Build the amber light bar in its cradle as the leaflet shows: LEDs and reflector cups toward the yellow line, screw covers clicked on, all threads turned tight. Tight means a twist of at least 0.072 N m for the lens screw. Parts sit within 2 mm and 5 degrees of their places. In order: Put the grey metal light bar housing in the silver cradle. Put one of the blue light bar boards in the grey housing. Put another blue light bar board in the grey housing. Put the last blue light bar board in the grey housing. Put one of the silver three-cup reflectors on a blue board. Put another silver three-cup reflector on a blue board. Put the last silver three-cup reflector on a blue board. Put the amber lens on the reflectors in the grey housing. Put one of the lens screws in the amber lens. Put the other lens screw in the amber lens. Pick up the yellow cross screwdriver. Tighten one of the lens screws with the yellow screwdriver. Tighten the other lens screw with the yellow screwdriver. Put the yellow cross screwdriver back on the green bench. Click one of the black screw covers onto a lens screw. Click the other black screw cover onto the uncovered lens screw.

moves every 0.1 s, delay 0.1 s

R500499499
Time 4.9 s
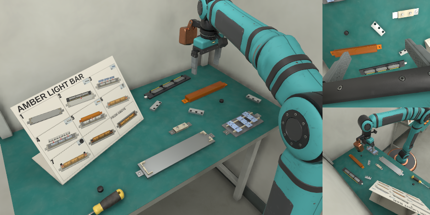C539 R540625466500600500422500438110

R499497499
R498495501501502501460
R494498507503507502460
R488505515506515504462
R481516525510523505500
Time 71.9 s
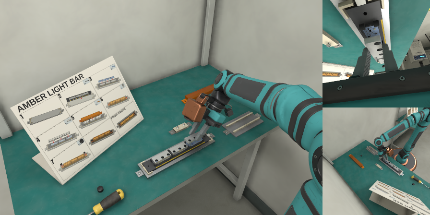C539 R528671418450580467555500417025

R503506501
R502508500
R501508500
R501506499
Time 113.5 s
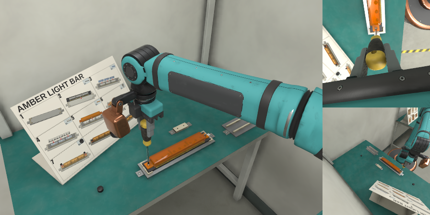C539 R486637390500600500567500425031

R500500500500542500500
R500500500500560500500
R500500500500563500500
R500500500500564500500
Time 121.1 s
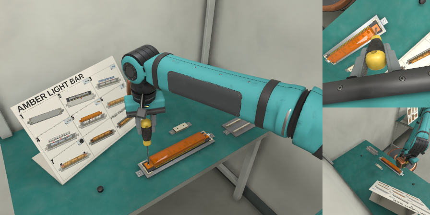C539 R486637391500600500401500487031

R501500499500568500500
R501500499500568500500
R501500499500568500500
R501500498500568500500
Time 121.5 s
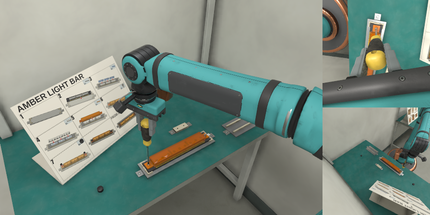C539 R486637391500600500423500563031

R501500498500568500500
R501500498500567500500
R501500499500564500500
R500500499500545500500
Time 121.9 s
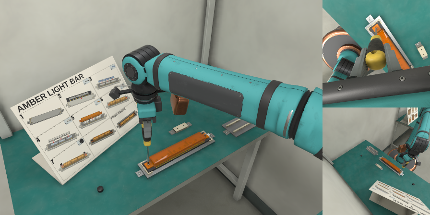C539 R486637390500600500493500600031

hold
hold
hold
R501500499
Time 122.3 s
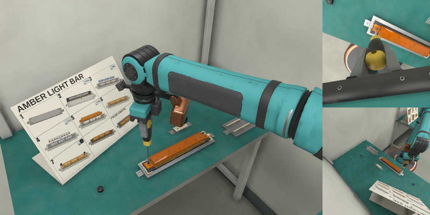C539 R486637390500600500532500595031

R501499499
R501496499501497500500
R501493499501491500500
R501492500500473500500
R501494500500453500500
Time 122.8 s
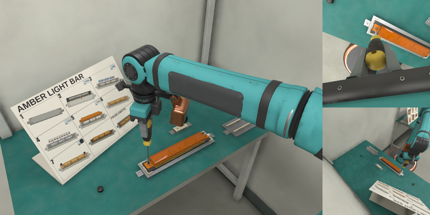C539 R486636390500600500529500596031

R500497501500439500500
R500499500500434500500
R500499500500433501500
R500499500500433501500
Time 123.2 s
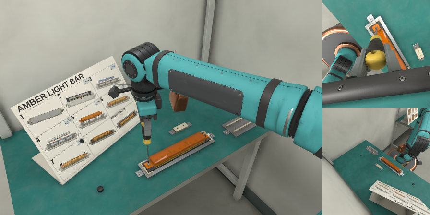C539 R486635391500600500468500595031

R500498500501433501500
R500498500501433500500
R500498499501433500500
R500499499500433500500
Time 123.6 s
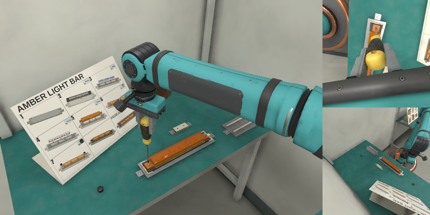C539 R486635391500600500409500542031

R500499499500433500500
R500499499500433500500
R500499499500433500500
R500499499500433500500
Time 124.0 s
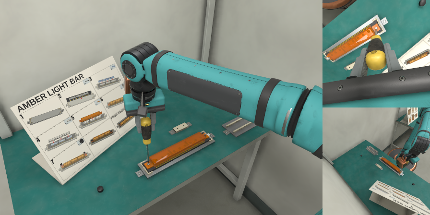C539 R486635391501600500407501464031

R500499499500433500500
R500499499500433500500
R501499498499433500500
R501498498499433500500
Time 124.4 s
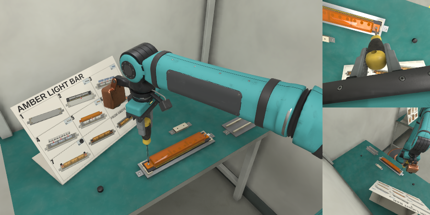C539 R486635390501600501452501412031

R501498498499433500500
R501498499500433500500
R501499499500433500500
R502499499500433500500
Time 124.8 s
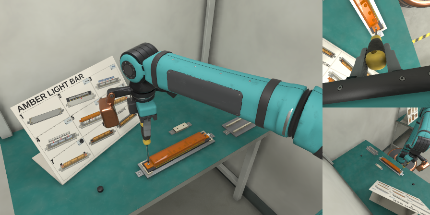C539 R486635390500600500530500405031

R502499499500433500500
R502499499500436500500
R501501499500455500500
R501502499
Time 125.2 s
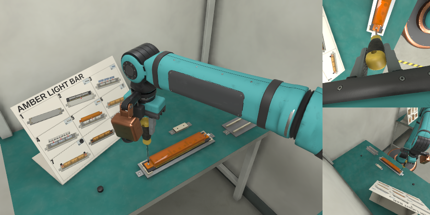C539 R486635390500600501594500465031

R501504499500494499500
R501504499
hold
R501501499500500500500
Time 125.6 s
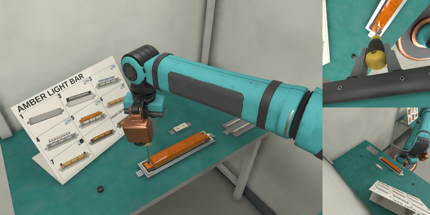C539 R486637390500600500599500484031

hold
hold
R500500500500522500500
R500500500500545500500
R500500500500564500500
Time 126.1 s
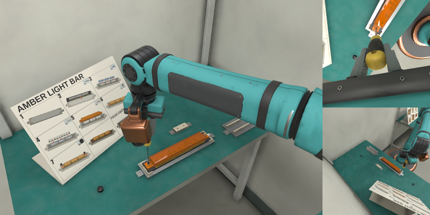C539 R486637390500600500596500473031

R500500500500568500500
R501500500500568500500
R501500500500567500500
R501500500500567500500
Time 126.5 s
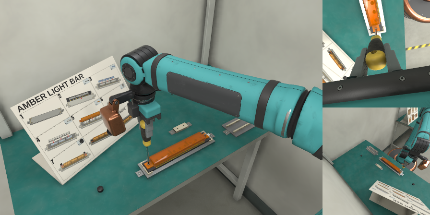C539 R486637390501600500547500412031

R501500500500568500500
R501500500500568500500
R501500500500568500500
R501500500500568500500
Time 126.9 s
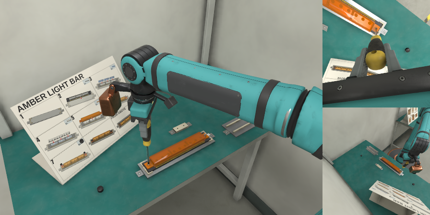C539 R486637390500600500468500405031

R501500500500568500500
R501500499500568500500
R501500499501567500500
R501500499501568500500
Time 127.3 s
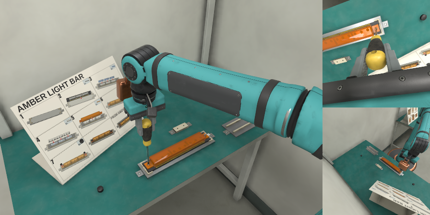C539 R486637391500600500409500458031

R501500499500568500500
R501500500500568500500
R501500499500567500500
R501500499500567500500
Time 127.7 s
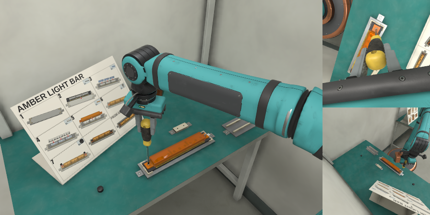C539 R486637391500600500407500537031

R501500499500568500500
R501500499500568500500
R501500498500568500500
R501500498500568500500
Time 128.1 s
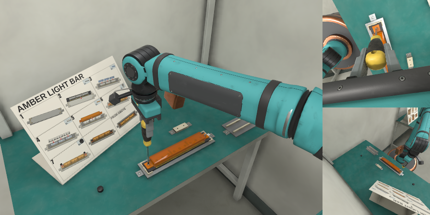C539 R486637390500600500463500593031

R501500498500564500500
R500500499500545500500
R500500499500523500500
hold
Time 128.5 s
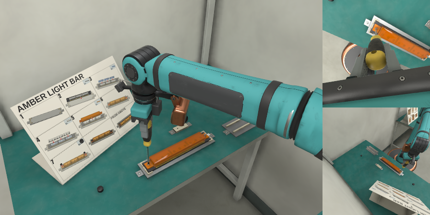C539 R486637390500600500527500596031

hold
hold
R501496499500497500500
R501493500500491500500
R501492500500472500500
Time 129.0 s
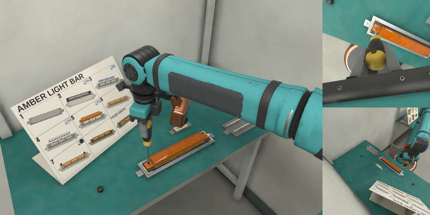C539 R486637390500600500533500594031

R501494500500453500500
R500497500500438500500
R500498500501434501500
R500499500501433501500
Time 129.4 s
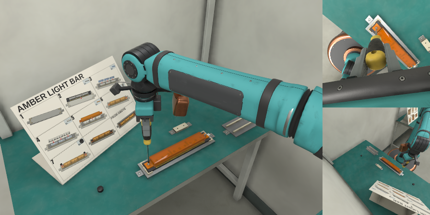C539 R486635390500600499487501599031

R501499500501433501500
R500499500500433500500
R500499500500433500500
R500498500500433500500
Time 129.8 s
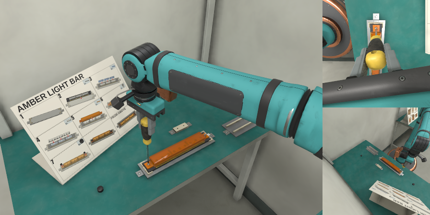C539 R486635391500600500426500567031

R500498499500433500500
R500498499500433500500
R500499499500433500500
R500499499500433501500
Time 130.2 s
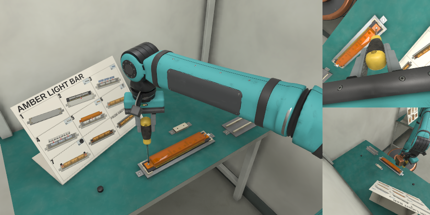C539 R486635391501600500401501483031

R500499499500433501500
R500499498500433501500
R500499499500433500500
R501499498500433500500
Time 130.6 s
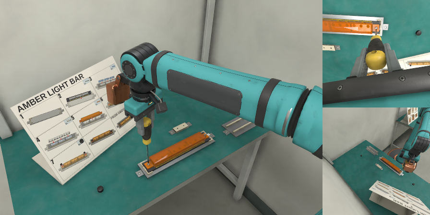C539 R486635390500600500444500417031

R501499499500433500500
R501499498500433500500
R501498499500433500500
R501498499500433500500
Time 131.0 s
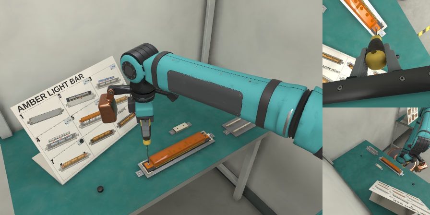C539 R486636390500600501521500402031

R502498499500433500500
R502499499500433499500
R502499499500436499500
R501501499500455499500
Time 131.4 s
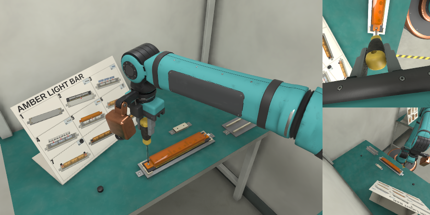C539 R486635390500600501585501447031

R500503499500477500500
R500504499
R501504499
hold
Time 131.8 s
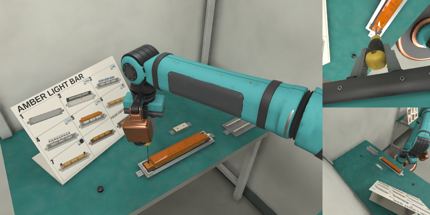C539 R486637390500600501599500484031

R501501500500500500500
hold
hold
hold
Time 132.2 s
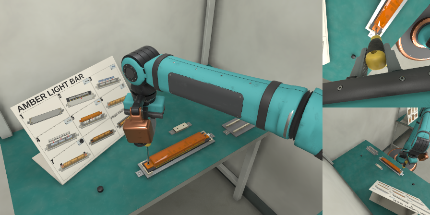C539 R486637390500600500599500484031

R501500499500522500500
R500500499500545500500
R500500500500564500500
R500500500500568500500
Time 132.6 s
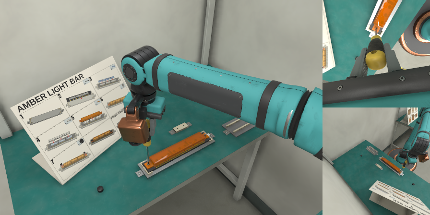C539 R486637390500600500593500464031

R501500500500568500500
R501500500500568500500
R501500500500568500500
R501500500500568500500
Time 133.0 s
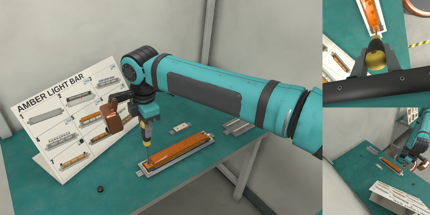C539 R486637390500600500538500408031

R501500500500568500500
R501500500500568500500
R501500500500568500500
R501500499500568500500
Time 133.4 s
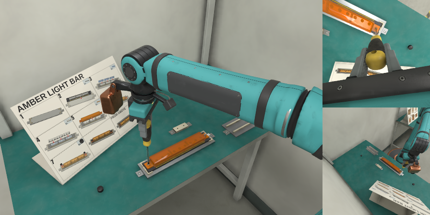C539 R486637391500600500459500409031

R501500499500568500500
R501500499500568500500
R501500499500568500500
R501500499500568500500
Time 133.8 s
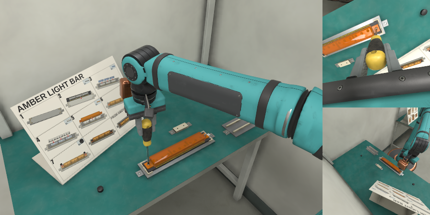C539 R486637391500600500406500467031

R501500499500568500500
R501500499500568500500
R501500499500568500500
R501500499500568500500
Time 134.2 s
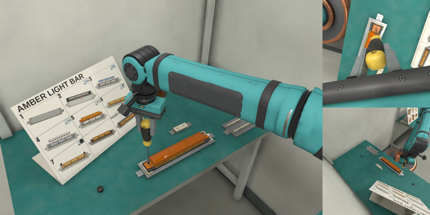C539 R486637391500600500411500546031

R501500499500568500500
R501500499500567500500
R500500498500567500500
R500500498500564500500
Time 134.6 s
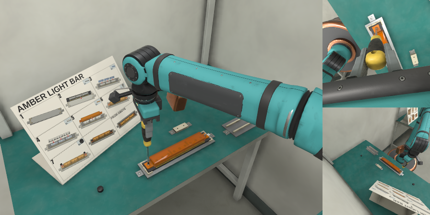C539 R486637390500600500473500596031

R500500499500546500500
hold
hold
hold
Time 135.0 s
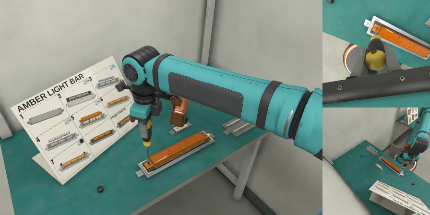C539 R486637390500600500532500595031

hold
R501496499501497500500
R501493499501491500500
R501492499501472500500
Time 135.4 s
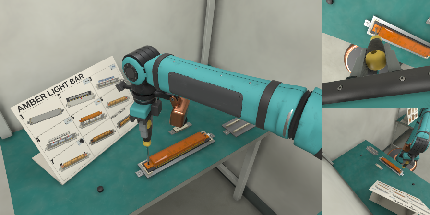C539 R486637390500600500531500595031

R501494500500453500500
R500497500500438500500
R500498501500434500500
R500499500500433500500
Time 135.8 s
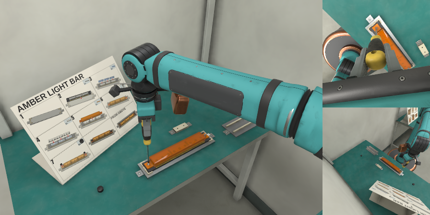C539 R486636390500600500477500597031

R501499500500433500500
R500499500500433500500
R500498500500433501500
R500498500500433501500
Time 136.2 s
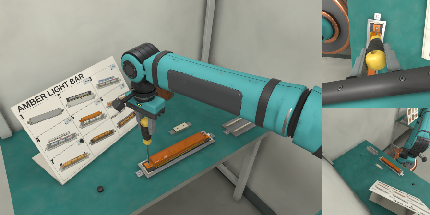C539 R486636391501600500414501551031

R500499499500433501500
R500499499501433501500
R500499499501433500500
R500499499500433500500
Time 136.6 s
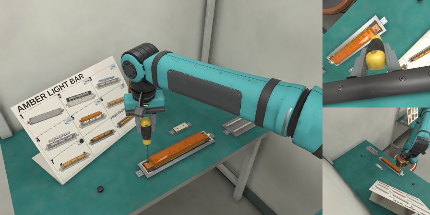C539 R486636391500600500404500473031

R500499499500433500500
R500499499500433500500
R501498499500433500500
R501498498500433500500
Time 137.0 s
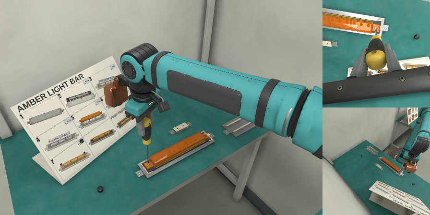C539 R486636390500600500452501412031

R501498499499433500500
R501499499499433500500
R501499499500433500500
R501499498500433500500
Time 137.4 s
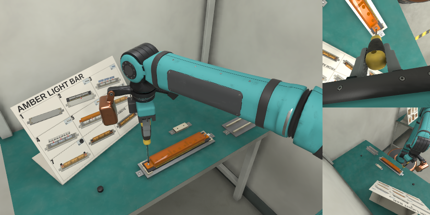C539 R486636390500600500531500405031

R501499498500433500500
R501499499500433500500
R501499499500436500500
R502500499500455500500
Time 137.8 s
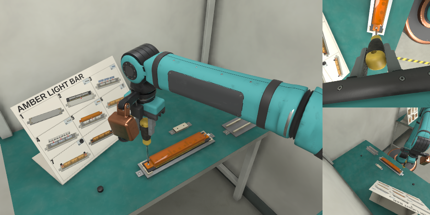C539 R486636390500600500590500456031

R502502499500477499500
R501504500
R500505500
R500503499500500500500
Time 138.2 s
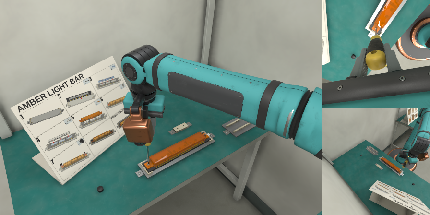C539 R486637390500600500599500484031

R501501499
hold
hold
R501501500500523500500
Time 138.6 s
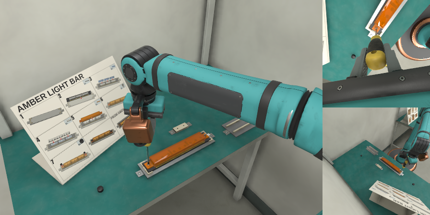C539 R486637390500600500599500485031

R501501500500545500500
R500501500500564500500
R500500500500567500500
R500500500500568500500
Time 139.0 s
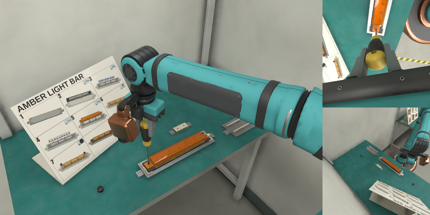C539 R486637390500600500579500438031

R501500500500568500500
R501500500501569500500
R501500500501569500500
R501500500501568500500
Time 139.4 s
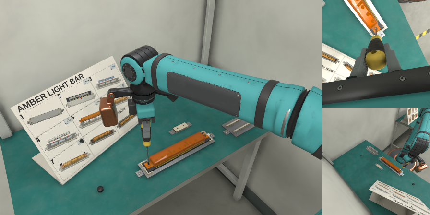C539 R486637390500600500509500400031

R501500500500568500500
R501500500500568500500
R501500499501568500500
R501500499501568500500
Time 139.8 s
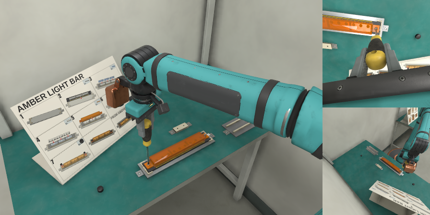C539 R486637391500600499433500426031

R501500499501568500500
R502500500500568500500
R501500499500568500500
R501500499500567500500
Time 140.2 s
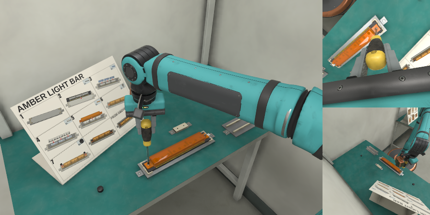C539 R486637391500600499400500498031

R501500499500567500500
R501500499500567500500
R501500499500568500500
R501500498500568500500
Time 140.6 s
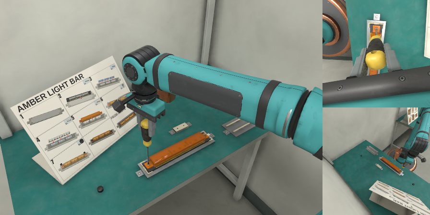C539 R486637391500600499429500571031

R501500498500568500500
R501500498500568500500
R500500499500564500500
R500500499500545500500
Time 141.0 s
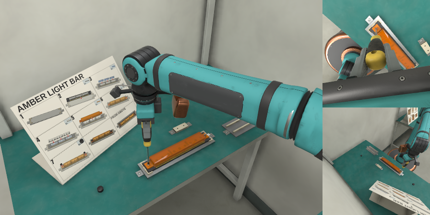C539 R486637390500600500503500600031

R500500499500523500500
hold
hold
hold
